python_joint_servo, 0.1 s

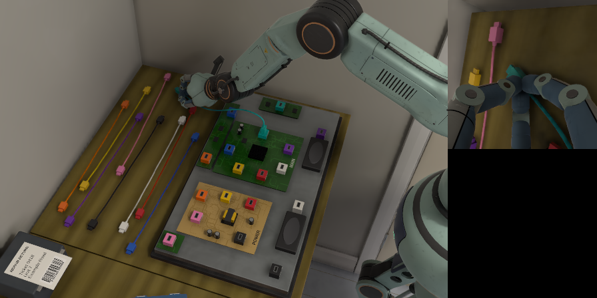R joints 15 61 82 -158 20 -14, 713 -238 835, 70 -34 -63, -57 26 -78, 0, tips 0 -8 147, 7 3 146, -8 3 146. Torso joints 306. Base. Camera 247 784 1907, 21 -61 -76, -94 -33 0
arm.servo_j([0.264, 1.070, 1.427, -2.751, 0.356, -0.248])
arm.gripper.move(0.000)
arm.move_thumb(0.000, -0.008, 0.147)
arm.move_index(0.007, 0.003, 0.146)
arm.move_middle(-0.008, 0.003, 0.146)
torso.move(0.306)
base.move(0.000, 0.000, 0.000)

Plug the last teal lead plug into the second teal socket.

arm.servo_j([0.265, 1.044, 1.441, -2.739, 0.343, -0.261])
arm.move_thumb(0.000, -0.002, 0.144)
arm.move_index(0.000, 0.000, 0.143)
arm.move_middle(-0.001, 0.001, 0.143)
